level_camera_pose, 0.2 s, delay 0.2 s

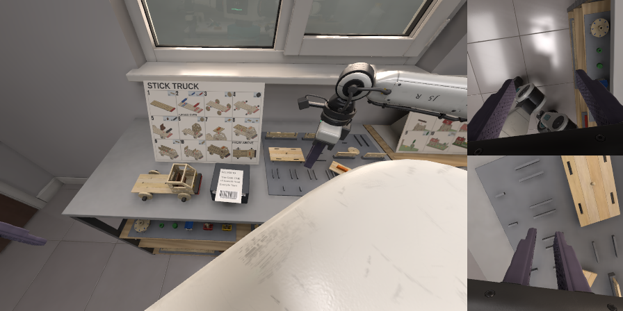R 255 403 331, 0 100 -1, 50 0 87, 25. L -404 352 29, 0 100 -1, 3 1 100, 86. Base. Head -33 49. Camera 499, 0 75 66, 100 0 0
R564601333500600499550500587025 L399588257500600499503501600086 B500500500 E500500

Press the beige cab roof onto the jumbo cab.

R591603336501600500560500580025
